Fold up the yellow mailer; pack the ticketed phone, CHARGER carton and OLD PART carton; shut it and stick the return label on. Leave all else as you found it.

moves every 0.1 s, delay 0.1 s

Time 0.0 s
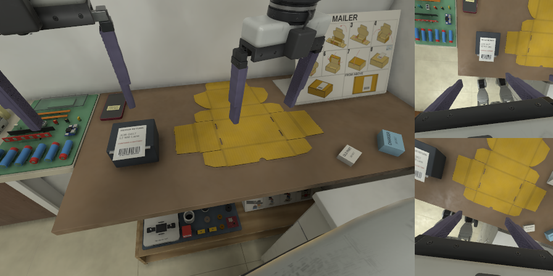C547 R529562327500600500592500539128e595486293 L450548307500600500592500539128e403493250

hold
B500500496
B500500485
B500500471
R501500500 B500500457
R502500500 L501500501 B500500445
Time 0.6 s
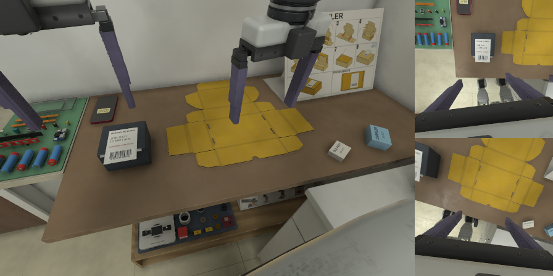C547 R529562327500600500592500539128e596486293 L450548307500600500592500539128e403493250

B500500437
L501500500 B500500431
L501500500 B500500428
B500500429
B500500433
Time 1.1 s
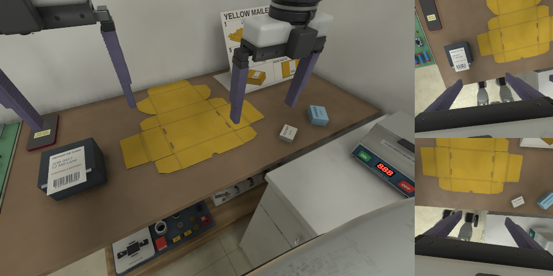C547 R529562327500600500592500539128e596486293 L450548308500600500592500539128e403493251

B500500440
B500500449
B500500461
R499500500 L499500499 B500500475
B501500489
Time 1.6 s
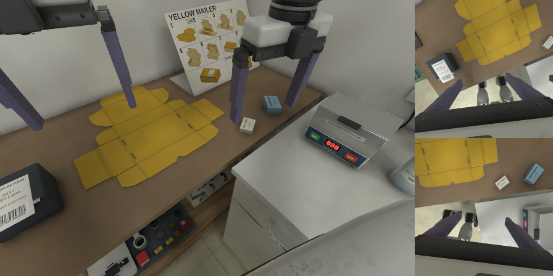C547 R529562327500600500592500539128e596486293 L450548308500600500592500539128e403493251

R498500500 B508500498
L499500500 B523500501
B538500501
B546500500
B544500499
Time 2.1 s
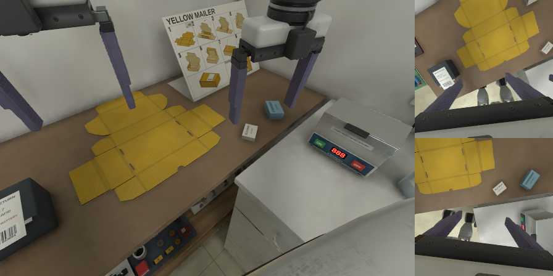C547 R529562327500600500592500539128e595486293 L450548307500600500592500539128e403493250

B534500499
B517500500
B505500507
B502500522
L499499499 B505500539
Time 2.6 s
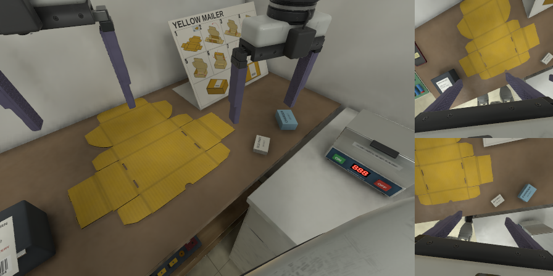C547 R528562327500600500592500539128e596486293 L450548307500600500592500539128e403494252

B509500552
R498500501 B510501558
R499500500 B510501555
B508500545
B506500528
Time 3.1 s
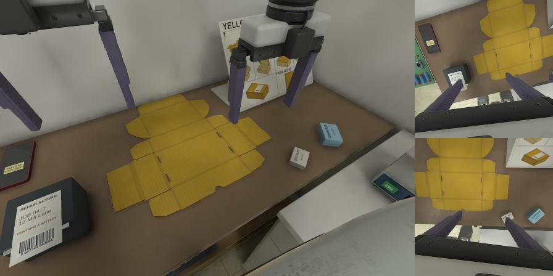C547 R528562327500600500592500539128e597486291 L450548307500600500592500539128e404493252

R502500500 B502500511
L501500500
hold
hold
hold
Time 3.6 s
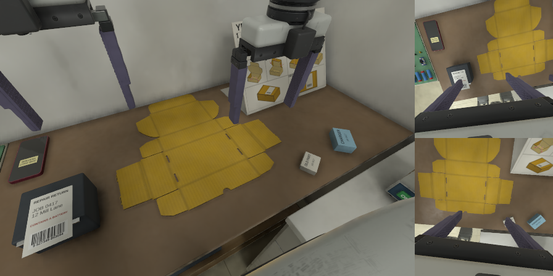C547 R529562327500600500592500539128e595486293 L450548307500600500592500539128e403493250

hold
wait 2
R501500501
R504499502501501500500
R509498504501503500500
R513497505501504500500e507500493
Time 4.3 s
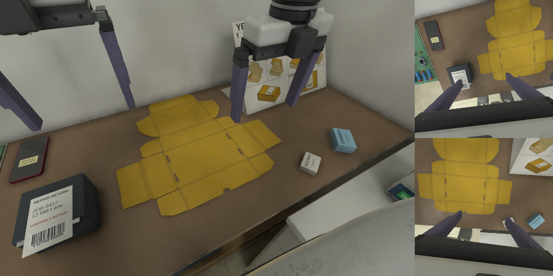C547 R531562328500600501593500537128e597486292 L450548307500600500592500539128e403493250

R515496506502504500500e509499490
R519496507502505500500e511500489
R523496508502506500500e514502488
R526496508502507500500e516503486
R528496507502508500500e517504484
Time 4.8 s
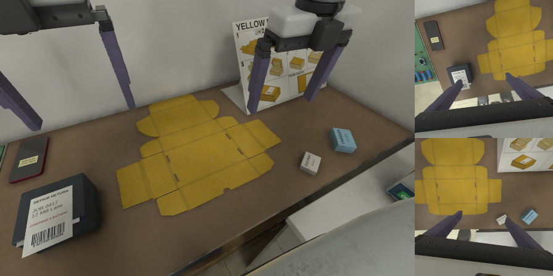C547 R540560331499600504596499528128e602487288 L450548307500600500592500539128e403493250

R530497506502509501500e519507483
R532498505502509501500e520509482
R532500504502508502500e520511482
R531503502501508502500e520514483
R530506500500508503500e520517484
